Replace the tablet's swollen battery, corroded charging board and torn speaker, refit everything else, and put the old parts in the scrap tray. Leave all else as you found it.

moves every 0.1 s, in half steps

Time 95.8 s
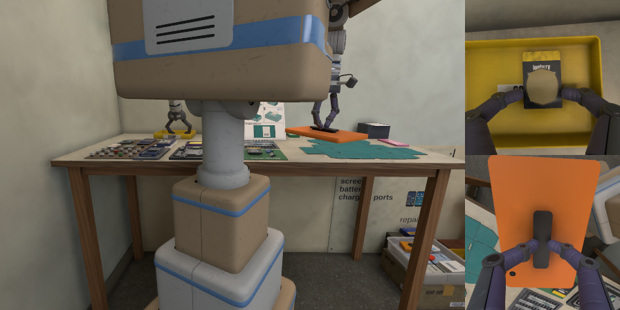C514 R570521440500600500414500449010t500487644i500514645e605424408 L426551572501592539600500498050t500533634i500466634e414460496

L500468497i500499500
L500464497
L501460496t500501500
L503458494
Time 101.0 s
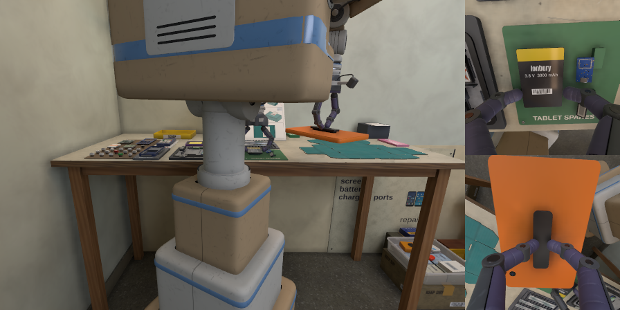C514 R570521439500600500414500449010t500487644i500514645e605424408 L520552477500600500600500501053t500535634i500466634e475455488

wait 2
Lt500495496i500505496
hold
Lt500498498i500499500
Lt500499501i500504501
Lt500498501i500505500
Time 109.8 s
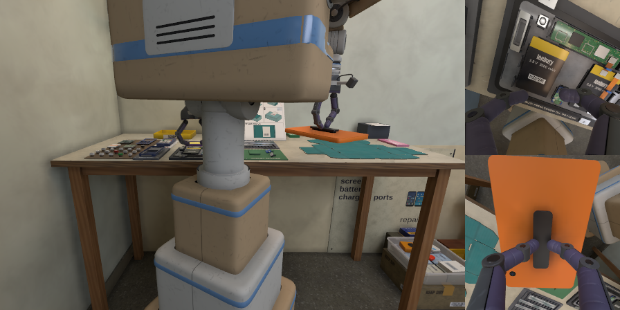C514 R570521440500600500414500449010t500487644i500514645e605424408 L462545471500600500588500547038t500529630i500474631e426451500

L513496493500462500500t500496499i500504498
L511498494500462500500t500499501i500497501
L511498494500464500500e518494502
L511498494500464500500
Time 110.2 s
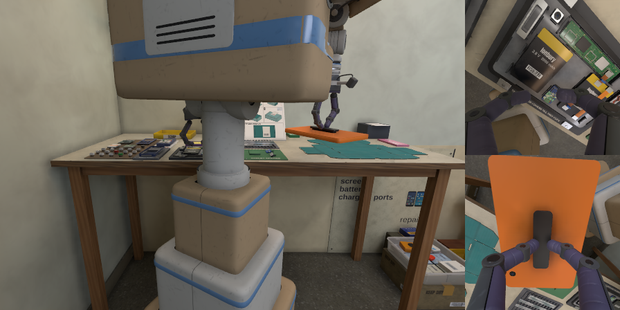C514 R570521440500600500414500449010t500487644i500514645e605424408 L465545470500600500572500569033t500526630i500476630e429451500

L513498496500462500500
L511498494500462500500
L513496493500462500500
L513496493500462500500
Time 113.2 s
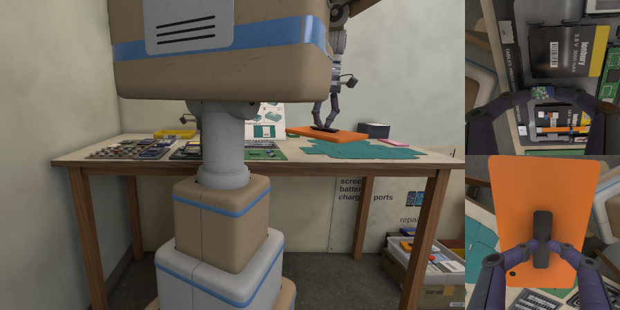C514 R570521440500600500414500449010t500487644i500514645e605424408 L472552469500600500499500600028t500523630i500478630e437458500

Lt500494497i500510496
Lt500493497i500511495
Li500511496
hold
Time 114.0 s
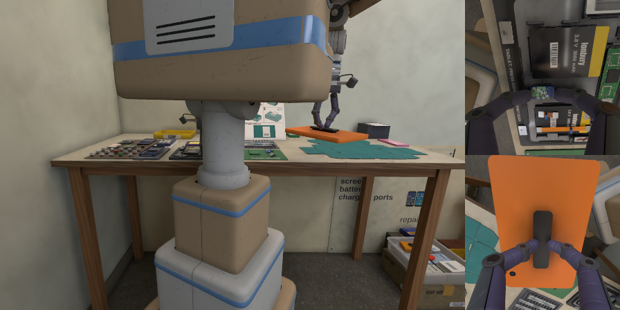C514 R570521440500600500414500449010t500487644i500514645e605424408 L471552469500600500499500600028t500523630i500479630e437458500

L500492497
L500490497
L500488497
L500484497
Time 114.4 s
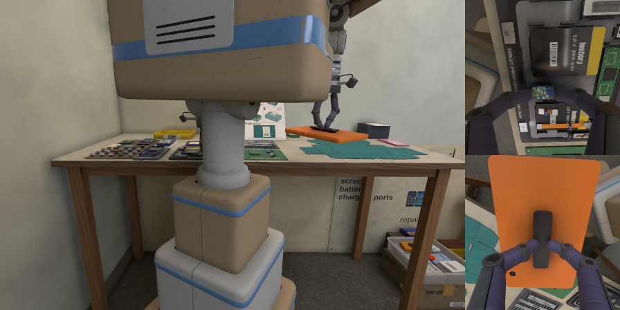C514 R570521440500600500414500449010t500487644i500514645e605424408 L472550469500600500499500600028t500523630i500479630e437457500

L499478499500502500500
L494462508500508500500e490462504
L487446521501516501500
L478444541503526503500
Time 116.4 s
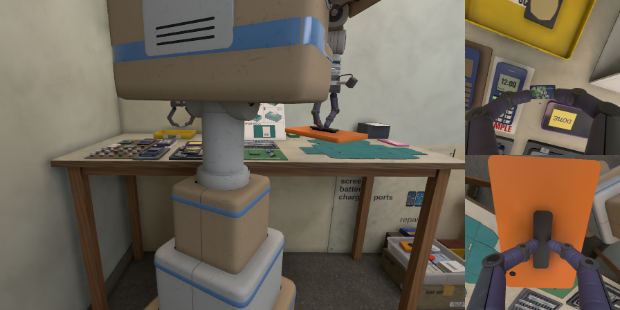C514 R570521440500600500414500449010t500487644i500514645e605424408 L434537543498599515594497533028t500523630i500479630e406442495

L461502577507538504500
L464508575506538503500
L465514568504538504500e549538516
L475522546504532504500
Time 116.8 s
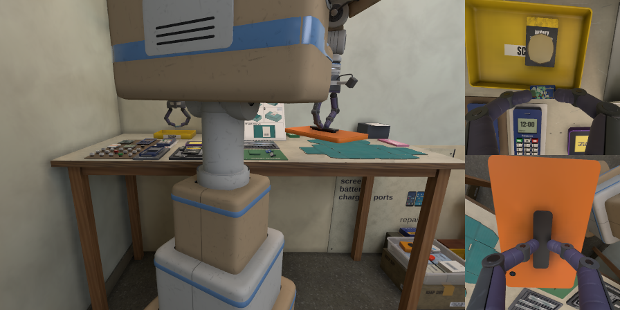C514 R570521440500600500414500449010t500487644i500514645e605424408 L427539558500599517600499509028t500523630i500479630e414446498

L486526525506522503500
L494516511504514501500
hold
hold
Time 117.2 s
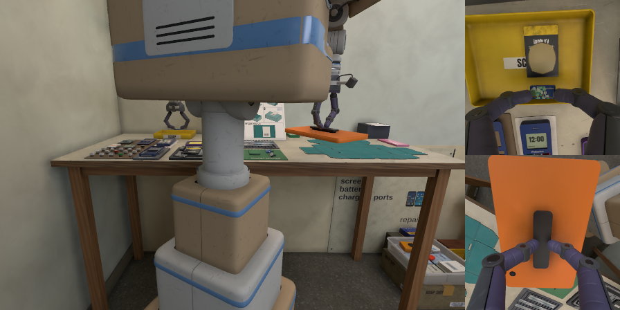C514 R570521440500600500414500449010t500487644i500514645e605424408 L425543562501598519600500497028t500523630i500479630e417450499

hold
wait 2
L501496493
hold
hold
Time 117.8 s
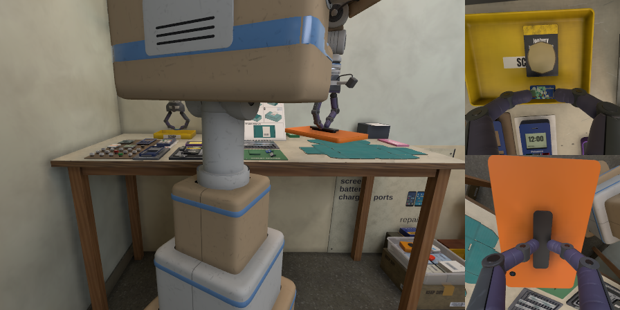C514 R570521440500600500414500449010t500487644i500514645e605424408 L425543562501598519600500497028t500523630i500479630e417450498

hold
L501504499
L501516499t500493497i500512494
L500524497
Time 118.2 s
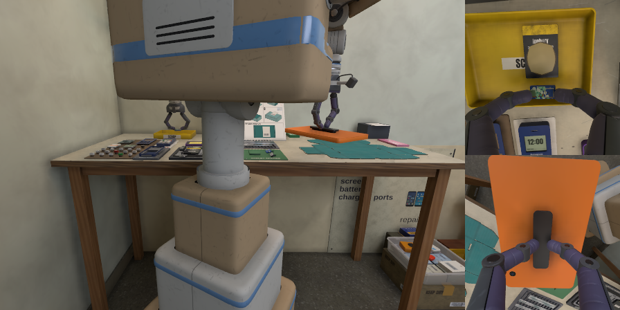C514 R570521440500600500414500449010t500487644i500514645e605424408 L426545562501598519600500497028t500523630i500479630e418452499

L500528497
L501526496
L500520494
L500514494
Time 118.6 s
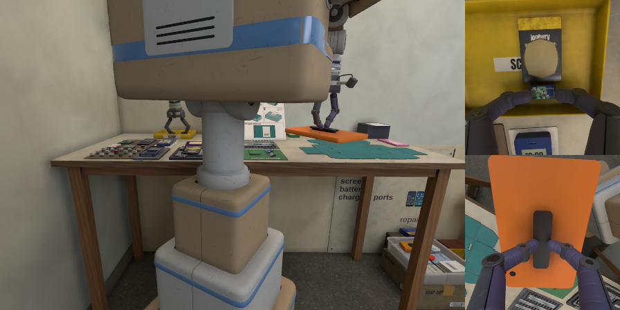C514 R570521440500600500414500449010t500487644i500514645e605424408 L425552562501598519600500497028t500523630i500479630e421457499

L501508496
L501504496
L499502496
hold
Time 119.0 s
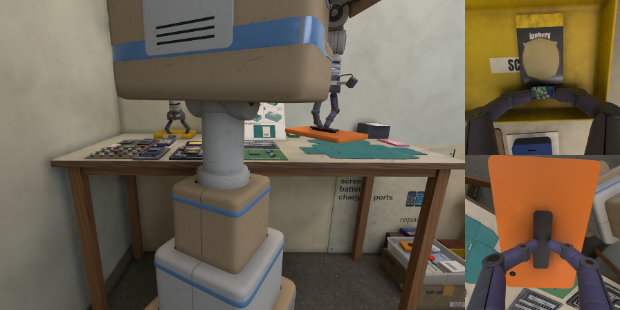C514 R570521440500600500414500449010t500487644i500514645e605424408 L426554563501598519600500497028t500523630i500479630e422459499

hold
L500496494t500494497i500508497
Lt500498499i500503499
L500492494t500501500i500499500
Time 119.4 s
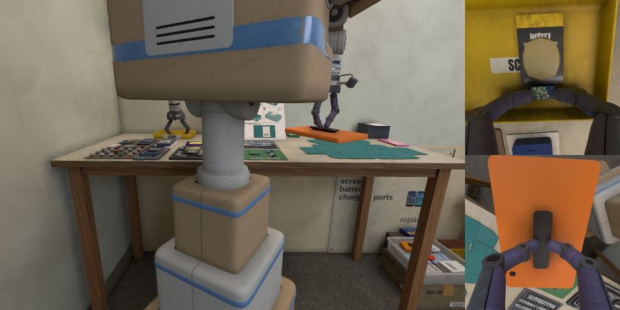C514 R570521440500600500414500449010t500487644i500514645e605424408 L425554563501598519600500497028t500524630i500479630e422459499

L500488494t500503500i500497500
L501482496t500504500i500496500
L501476496t500502500
L501468496
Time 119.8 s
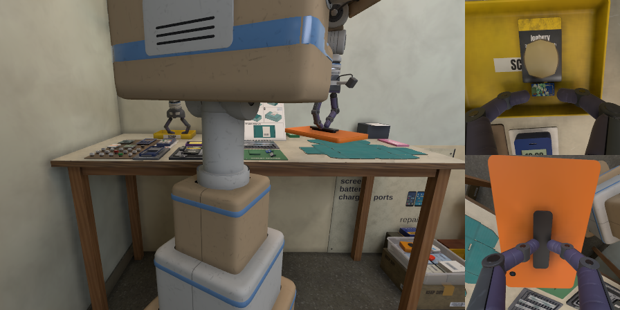C514 R570521440500600500414500449010t500487644i500514645e605424408 L425551563501598519600500497034t500527630i500476630e421456499

L500464494
L500460494i500499501
L503458494500498500500
L511460489499494499500
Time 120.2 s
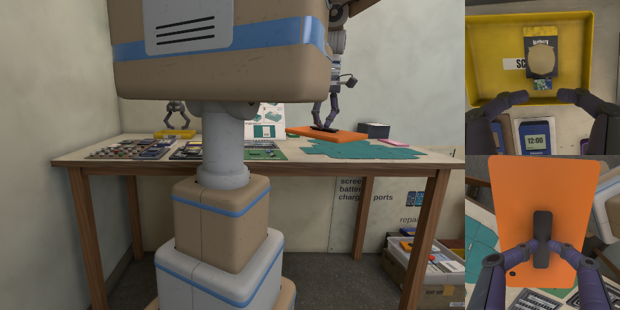C514 R570521440500600500414500449010t500487644i500514645e605424408 L426544563501598519600500498035t500527630i500475631e417450499

L521464479497490497500
L541468465494480494500
L561474451492470491500
L574482441490466490500
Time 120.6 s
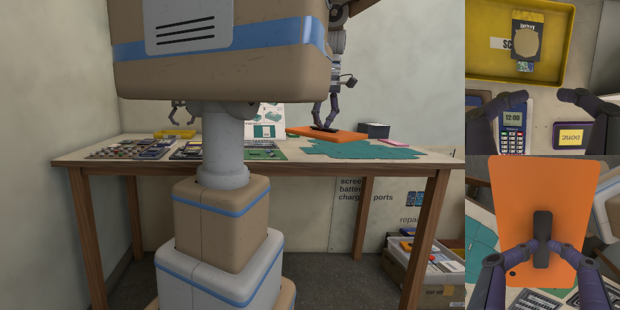C514 R570521440500600500414500449010t500487644i500514645e605424408 L434538556502599516599496513035t500527630i500475631e414446498

L578490440489468491500
L581494440490466490500
L580498439490466490500
L578498437489466489500
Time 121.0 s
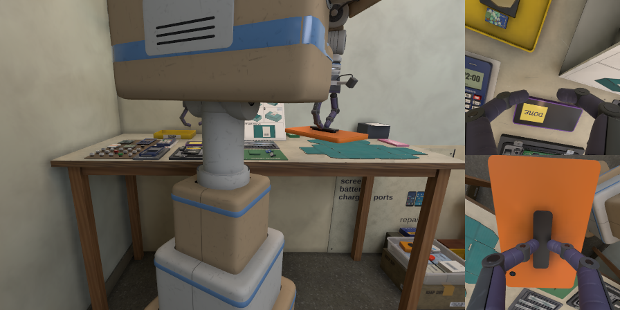C514 R570521440500600500414500449010t500487644i500514645e605424408 L451537544506599510592491537035t500526630i500475631e415446498

L581496437489466489500
L583496439490466490500
L583496439490466490500
L580498439490466490500
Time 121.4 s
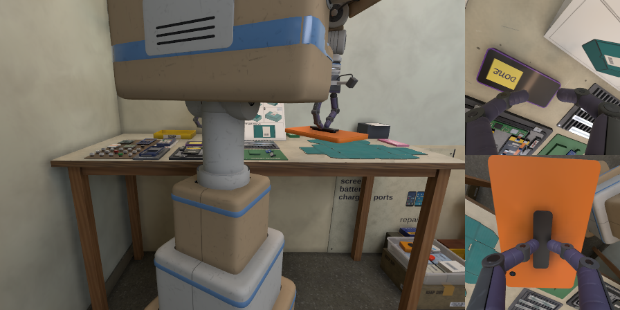C514 R570521440500600500414500449010t500487644i500514645e605424408 L469537531511599505579488560035t500526630i500475631e419448499

L580498439489466489500
L580496439489466489500
L580496439490466490500
L581498437490466490500
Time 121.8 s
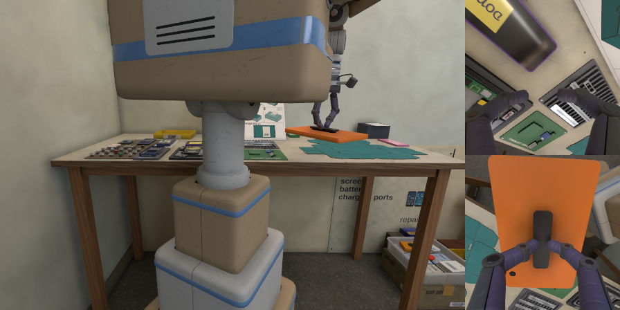C514 R570521440500600500414500449010t500487644i500514645e605424408 L488537516518598502558488580035t500526630i500475631e426451500

L580496439490468490500
L578496440490466490500
L578498440490466490500e550512499
L578498440490466490500
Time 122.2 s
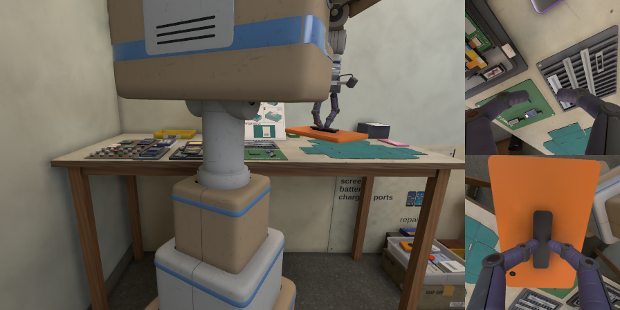C514 R570521440500600500414500449010t500487644i500514645e605424408 L506537504525597500535491593035t500526630i500475631e436455500

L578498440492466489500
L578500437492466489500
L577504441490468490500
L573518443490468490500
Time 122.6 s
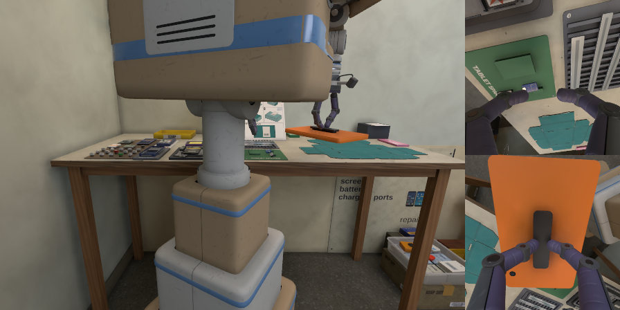C514 R570521440500600500414500449010t500487644i500514645e605424408 L521538493531595500514495599035t500526630i500475631e448459498

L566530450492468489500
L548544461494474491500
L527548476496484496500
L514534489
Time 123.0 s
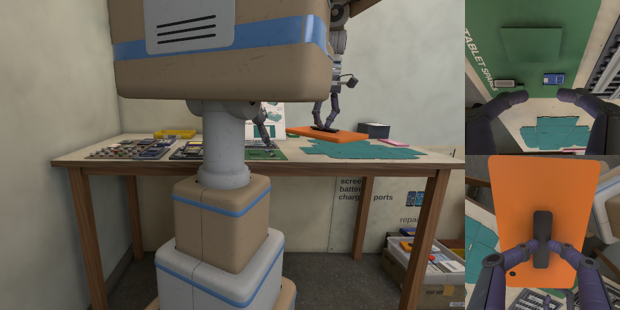C514 R570521439500600500414500449010t500487644i500514645e605424408 L533547484536593502495500600035t500526630i500475631e456468494

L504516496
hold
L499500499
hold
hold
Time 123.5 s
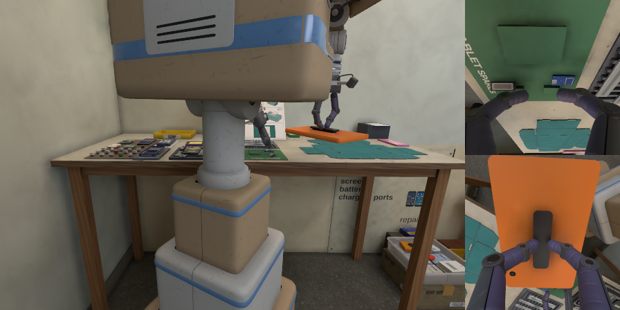C514 R570521440500600500414500449010t500487644i500514645e605424408 L534549484536593502494500600035t500526630i500475631e457470493

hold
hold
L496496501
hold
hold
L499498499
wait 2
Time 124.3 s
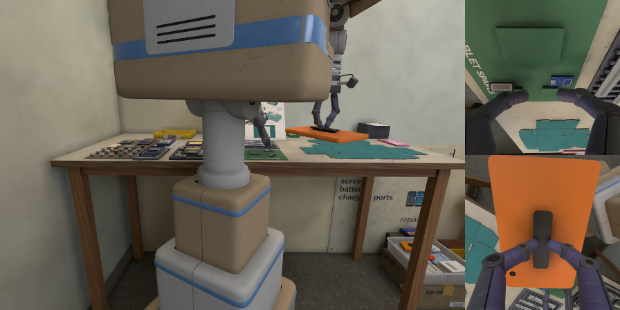C514 R570521440500600500414500449010t500487644i500514645e605424408 L533549484536593502494500600035t500526630i500475631e456470493

L499490499
L497480500501500501500
L499452504500502514500
L501430510498504527500
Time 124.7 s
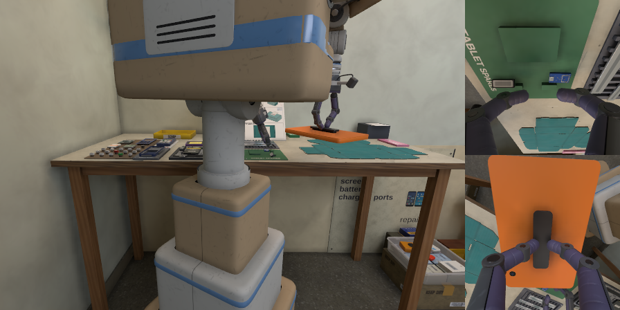C514 R570521440500600500414500449010t500487644i500514645e605424408 L533547485535594502494500600035t500526630i500475631e459466494

L501448524498506533500e584424482
L501486533498506535500e587440466
L500536528500504534500e600476444
L498568516500504531500e607512420
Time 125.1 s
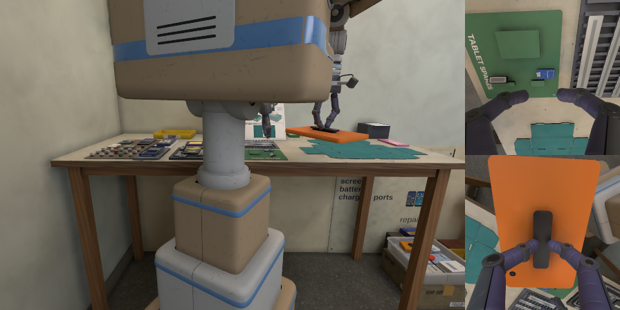C514 R570521440500600500414500450010t500487644i500514645e605424408 L533540490512599500499501600035t500526630i500475631e477455487

L500552508503504520500e574516433
L500520503e531508469
L496506501
hold
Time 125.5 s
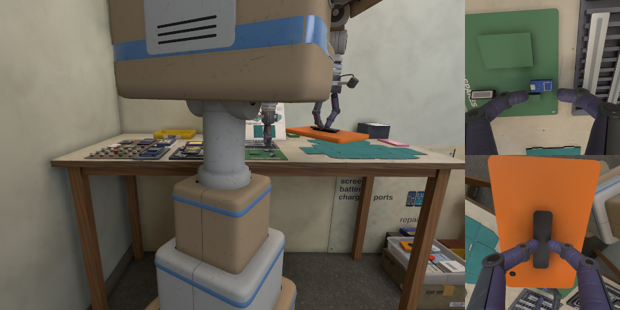C514 R570521439500600500414500449010t500487644i500514645e605424408 L533550492500600500501500600035t500526630i500475631e486457479

hold
hold
hold
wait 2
L493498496
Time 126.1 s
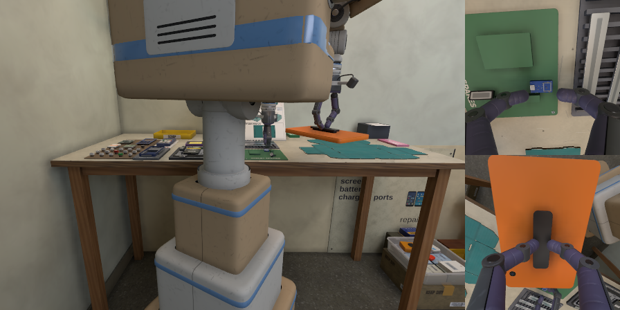C514 R570521439500600500414500449010t500487644i500514645e605424408 L533550492500600500501500600035t500526630i500475631e486457479

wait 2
L497496497
hold
L497500497
L496510499500502500500
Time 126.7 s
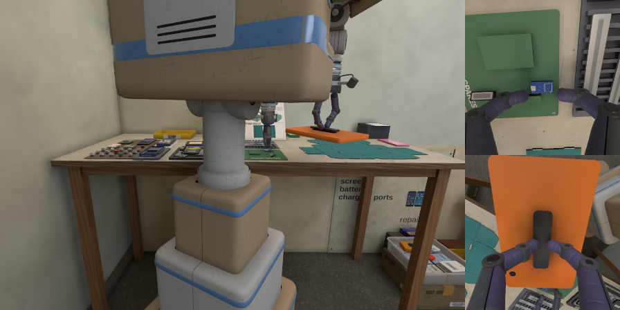C514 R570521439500600500414500449010t500487644i500514645e605424408 L533550492500600500501500600035t500526630i500475631e486457479

L497514497
L497512497
L497508497
L497506497
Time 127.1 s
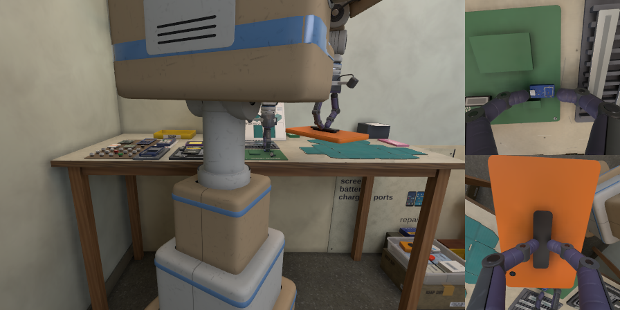C514 R570521439500600500414500449010t500487644i500514645e605424408 L533554492500600500501500600035t500526630i500475631e487460477

L496502499
hold
L496498499
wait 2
Lt500494500i500505500
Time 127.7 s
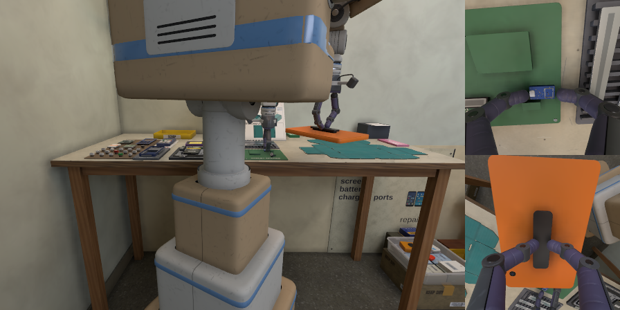C514 R570521439500600500414500449010t500487644i500514645e605424408 L533555492500600500501500600035t500526630i500475631e487460477

hold
Li500505500
Lt500501499i500502499
Lt500499498i500506497
hold
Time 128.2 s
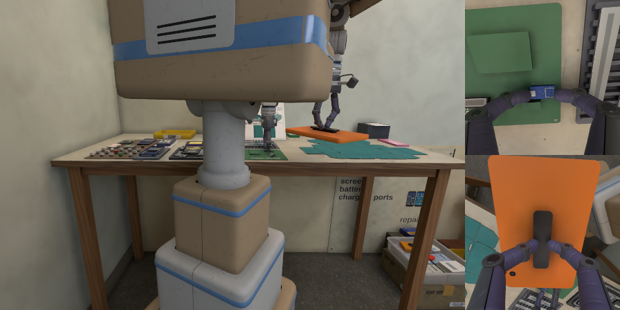C514 R570521439500600500414500449010t500487644i500514645e605424408 L533555492500600500501500600028t500524630i500479630e487460477

Lt500496499i500506498
Lt500495498
L496496499t500494498i500507498
L496494499t500494497i500508497
L496494499t500493497i500509497
L494492497i500510496
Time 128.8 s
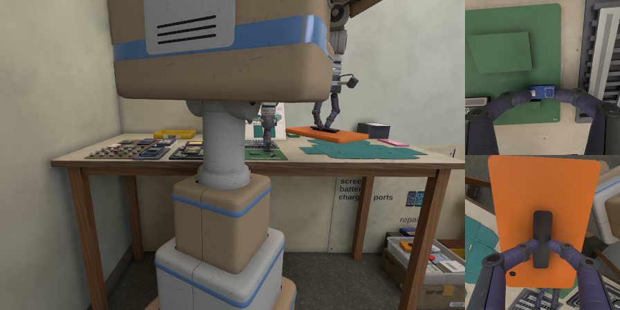C514 R570521439500600500414500449010t500487644i500514645e605424408 L533554492500600500502500600028t500523630i500479630e487460477

L494486497t500493496i500511495
L497480497t500492496i500512494
L497482497
hold
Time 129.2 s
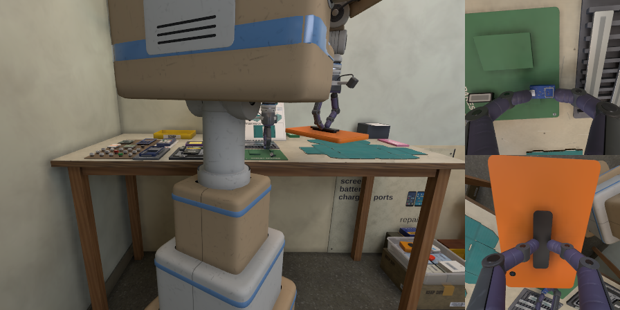C514 R570521439500600500414500449010t500487644i500514645e605424408 L533551492500600500502500600028t500523630i500478631e486458478

hold
hold
L485480493
L470464487
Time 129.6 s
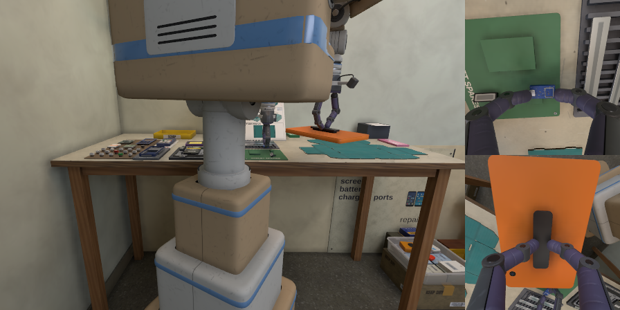C514 R570521439500600500414500449010t500487644i500514645e605424408 L531549491500600500501500600027t500523630i500478631e484457480

L449460483e449464548
L430468474e437464550
L415480468497498500500
L410490465
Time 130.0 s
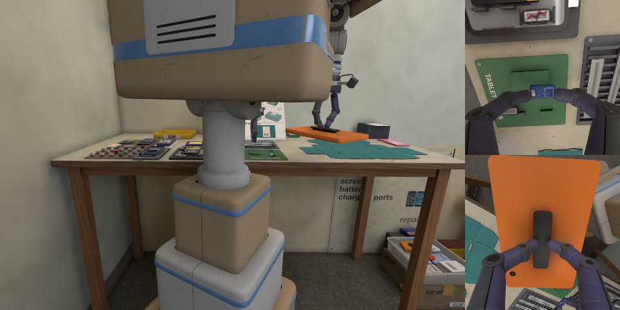C514 R570521439500600500414500449010t500487644i500514645e605424408 L519544487501600501501499600027t500523630i500478631e471451491

L406494464
L406496464e439486526
L408498464499498501500e442486521
L408500464e443496516
